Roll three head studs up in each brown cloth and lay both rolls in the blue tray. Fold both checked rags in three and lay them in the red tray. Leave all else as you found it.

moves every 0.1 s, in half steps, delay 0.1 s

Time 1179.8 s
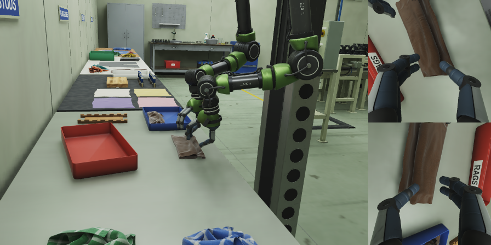C517 R504610589466582455428446456040t500470645i512528647m488528646e574528655 L513610555461586533584548476040t500529646i512472647m488472647e601528528

R505518504 L494520525505482497500
R502518501 L498520512
R500516500 L500518506
L501514503
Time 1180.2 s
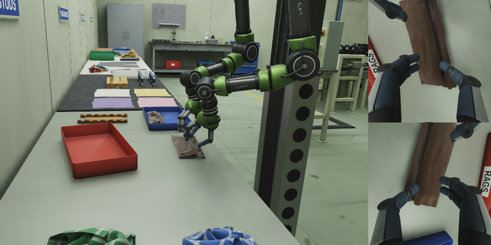C517 R504613589475585454428452450040t500470645i512528647m488528646e572528653 L512612559459586531587547484040t500529646i512472647m488472647e599529527

R502506501
hold
L500500500
hold
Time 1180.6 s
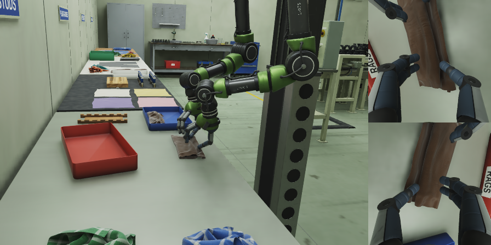C517 R504614589475585454428452450040t500470645i512528647m488528646e572529652 L512614559459586531587547485040t500529646i512472647m488472647e599529527

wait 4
L501500498
hold
hold
hold
R504502501 L503502503
R506504502501500498500 L505506504
R508508501 L505510504
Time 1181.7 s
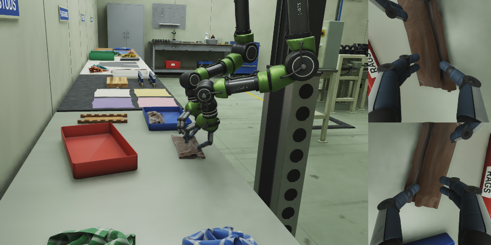C517 R504614589475585454428452450040t500470645i512528647m488528646e572528652 L512614559459586531587547485040t500529646i512472647m488472647e599529528

R508512501 L505512504
R504514499501500498500 L499514502
R498514499 L496514501
R492510497 L492510499
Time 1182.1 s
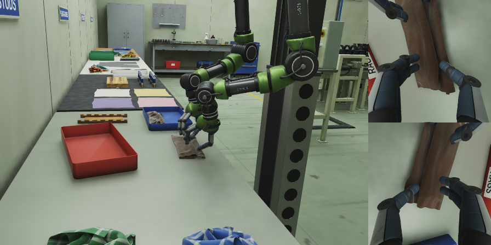C517 R506616589476586454427453450040t500470645i512528647m488528646e572529652 L512616559459586531587547485040t500529646i512472647m488472647e598529527

R488506498 L490506499
R486502498 L488502498
R486500498 L487500496
R486500498 L485500495
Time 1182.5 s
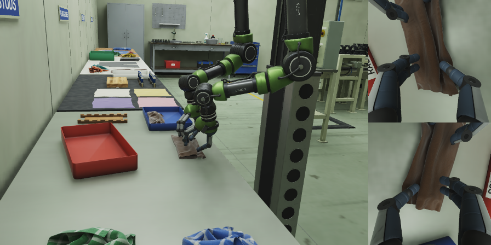C517 R504617589476586454427453450040t500470645i512528647m488528646e570529651 L510617559459586532587547485040t500529646i512472647m488472647e596529528

R484500497 L482498496
R482500496 L482498496
R480498496 L482500496
R483500494 L484500497
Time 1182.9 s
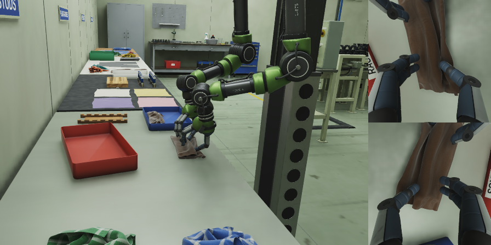C517 R501618588476586454427453450040t500470645i512528647m488528646e568530649 L508617558459586532587547485040t500529646i512472647m488472647e594530529

R487500496 L486500498
Rt500501500
hold
R498498499 L498500499
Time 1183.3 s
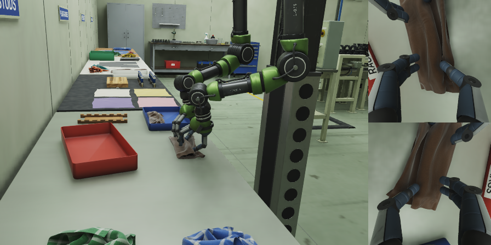C517 R499618588477586455427454450040t500470645i512528647m488528646e566530648 L505617558459586532587547485040t500529646i512472647m488472647e592530529

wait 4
R500500500
Rt500501501
hold
hold
Rt500501500
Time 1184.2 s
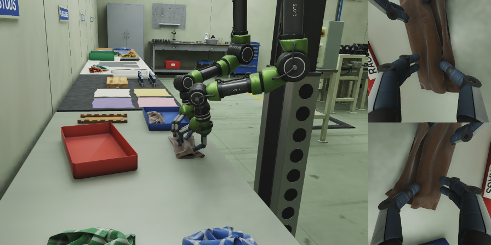C517 R499618588476586455427454450039t500471646i512528647m488528646e566530648 L505617558459586531587547485040t500529646i512472647m488472647e592530529

Lt500499500
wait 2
R498498499t500501499 L500498500
R496498499 L496498499
R492498497t500500499 L494498498500498500500
R491500497 L491498497t500499499
R489500496 L489498496
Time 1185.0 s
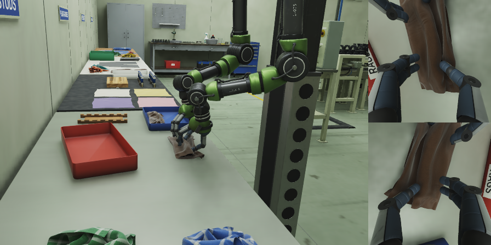C517 R498617587476586454427453450040t500471645i512528647m488528646e566530647 L504617558459586531587547485040t500529646i512472647m488472647e591530530

R488500498 L489498496
R490498499 L489498496
R490498499499498502500 L488498498
R491498497 L490498499
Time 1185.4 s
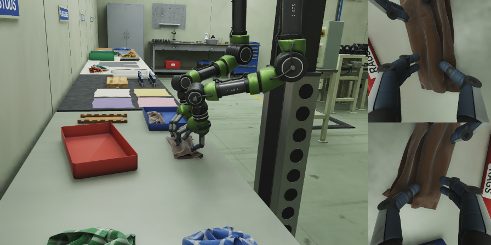C517 R496617587476586454427453450040t500471645i512528647m488528646e564530646 L503617557459586531587547486040t500529645i512472647m488472647e590530530

R492498497 L492498499t500500501
Rt500500501
L498500499
hold
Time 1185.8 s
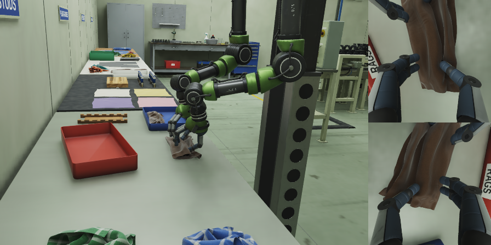C517 R495617587476586454428453450040t500471646i512528647m488528646e564530646 L501617557459586531587547486040t500529646i512472647m488472647e589531530

Rt500501500
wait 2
R498500499 L498500499
R496500499 L496500499
R492500499 L492500497
R490500499 L491500497
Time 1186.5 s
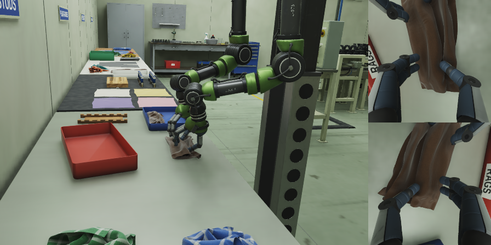C517 R494617587476586454428453450040t500471646i512528647m488528646e563530646 L501617557459586531587547486040t500529646i512472647m488472647e588531530

R490500499500502500500t500501499 L488500498t500499499
R488500498 L488500498
R488500498 L488498498
R488498498 L488498498
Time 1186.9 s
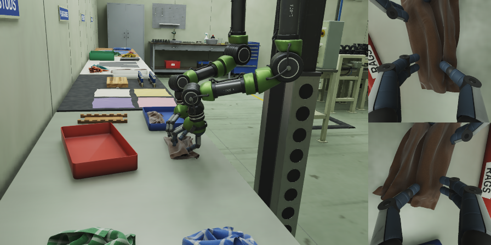C517 R492617586476586454427453450039t500471645i512528647m488528646e562531645 L499617556459586531587547486040t500529645i512472647m488472647e586531531

R488498498 L488498498
R488498498 L489500496
R489500496 L489500496500502500500
R489500496 L489500496
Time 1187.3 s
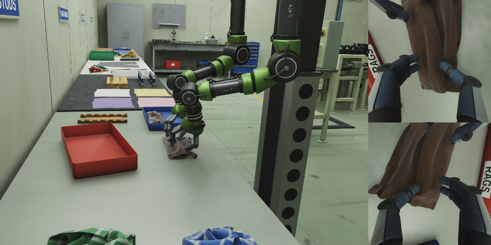C517 R490617586476586454427453450039t500471645i512528647m488528646e560531644 L497617556459586531587547486040t500529645i512472647m488472647e585531531

R491500497 L488500498t500500501
R492500499
Rt500500501 L494498500
hold
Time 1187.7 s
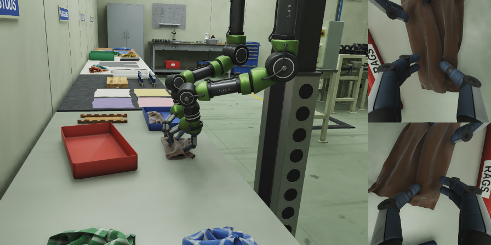C517 R489617586476586454427453450039t500471645i512528647m488528646e559531643 L495617556459586532587547485040t500529646i512472647m488472647e583531531

R500498500 L500500500
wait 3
R504500499 L504500501
R506498500 L506500502t500499499
R512498502 L512500502500498500500
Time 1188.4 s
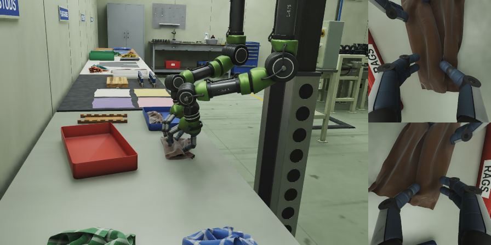C517 R488617585476586454427453450040t500471646i512528647m488528646e559531643 L495617556459586532587547485040t500529646i512472647m488472647e583531531

R514496502 L518500504
R518494504 L522500505
R518494504 L525500506
R516492503 L525500506
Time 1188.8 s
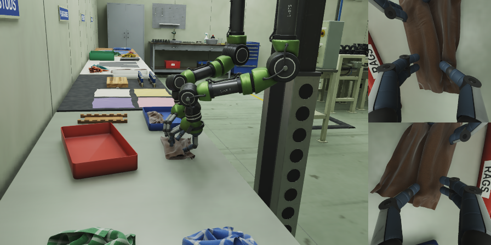C517 R490617586476586454427453450040t500471646i512528647m488528646e560531644 L497617556459586531587547486039t500528645i512472647m488472647e585531531

R514492502 L528500505t500501501
R512490502 L527500507
R513488500 L527500507
R513484500 L525500506
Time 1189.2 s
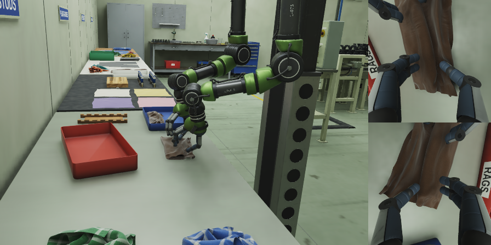C517 R492616586476586454427453450040t500471646i512528647m488528646e562531645 L501618557459586531587547486040t500529646i512472647m488472647e588531530

R512484502 L524498504
R512484502 L520488498t500501500
R510484501 L517478493
L513478492
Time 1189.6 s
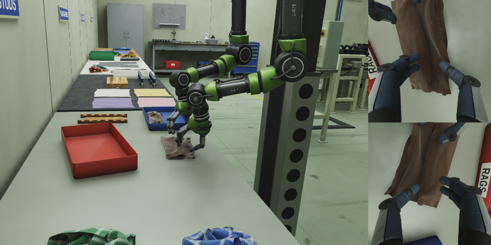C517 R494613586476586454427453450040t500471646i512528647m488528646e564530646 L504617557459586531587547486040t500529646i512472647m488472647e592530530

hold
hold
R502498501
L500498500
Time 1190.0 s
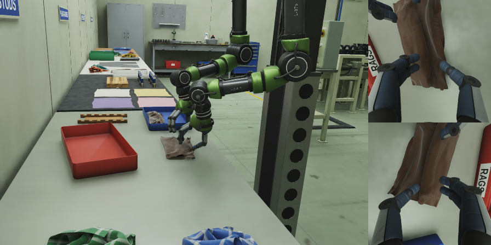C517 R494612586476586454427453450040t500471646i512528647m488528646e565530647 L506615556459586531587547486040t500529646i512472647m488472647e594530529

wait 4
R504500501
hold
hold
hold
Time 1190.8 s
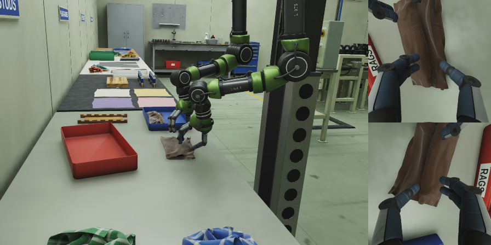C517 R495612586476586454427453450040t500471646i512528647m488528646e565530647 L506615556459586531587547486040t500529646i512472647m488472647e594530530

R504496499t500505499i500496500m500496500 L504488493500502500500
R506494500501502498500t500513499i500488500m500489500 L508478484499506502500
R511494499503506497500t500513500i500488500m500489500 L508476475499516504500
R513496498508512496500t500511500i500488500m500489500 L507480466498526506500
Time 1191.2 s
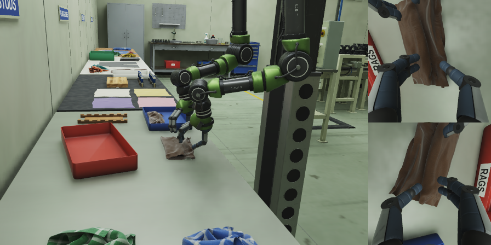C517 R495612586476586455427453451025t500479645i512521647m488522646e565530647 L506613555459586532587547484040t500529646i512472647m488472647e594530530

R518498496511516497500t500505500i500495500m500495500 L504484461496534507500
R520500492511520497500t500503500i500496500m500495500 L504488457496538507500
R520500490514520496500t500503499i500498499m500499499 L503490453495540509500
R521500488514522496500t500507497i500495498m500496498 L504492449495540509500
